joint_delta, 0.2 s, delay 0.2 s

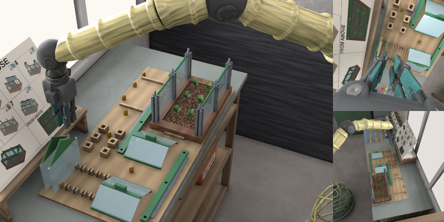R joints 120 -8 -10 56 14 -66 113, 984 -177 250, -1 0 -100, -89 45 1, 16. Torso joints 634. Camera 701 896 1188, -2 -76 -65, -100 3 -1

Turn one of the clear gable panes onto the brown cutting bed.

R447494499436503494519500
